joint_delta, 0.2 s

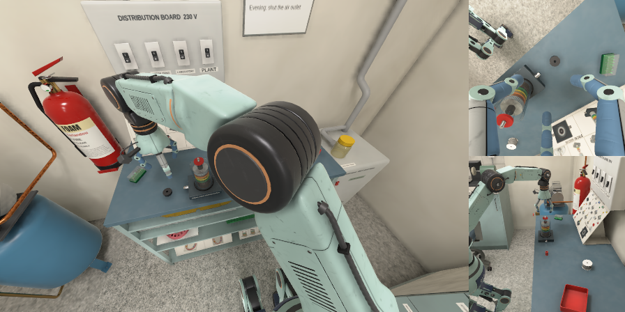R joints -40 28 63 -7 80 17, 447 358 171, 0 1 -100, 92 40 1, 85, tips 0 -50 147, 44 25 146, -43 25 147. Torso joints 161. Base. Head -11 46. Camera 60 194 573, 68 -14 -72, -20 -98 0

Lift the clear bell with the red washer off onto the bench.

R541448540511510448501t500500500i501500500m500500500 E499500
